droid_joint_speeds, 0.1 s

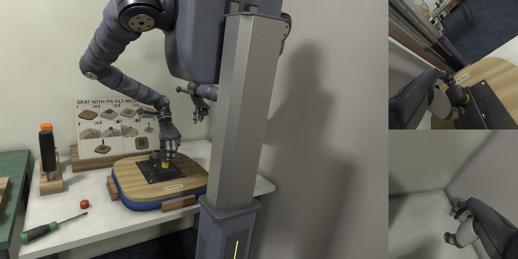R joints 20 19 -34 91 -10 -94 83, 531 -244 220, 0 0 -100, 57 -82 0, 41, tips 15 19 124, 24 75 125, 6 75 125, -10 40 66, -22 39 59. L joints 58 17 -110 88 96 -70 -108, 276 45 165, 0 0 -100, 100 6 0, 61, tips 15 -8 124, 24 -85 126, 6 -85 125, -10 -41 65, -21 -39 60. Torso joints 925. Base. Camera -580 408 589, 82 -47 -31, -47 -88 8

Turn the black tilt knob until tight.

[0.01, 0.00, 0.00, 0.01, 0.00, -0.02, -0.01, 0.58, 0.000, 0.000, 0.000, 0.000, 0.000, 0.000, 0.000, 0.000, 0.000, 0.000, 0.000, 0.000, 0.000, 0.000, 0.000, -0.19, 0.65, 0.18, 0.49, -0.20, 1.09, 1.45, 0.36, 0.000, 0.000, 0.000, 0.000, 0.000, 0.000, 0.000, 0.000, 0.000, 0.000, 0.000, 0.000, 0.000, 0.000, 0.000, -0.007, 0.000, 0.000, 0.00]
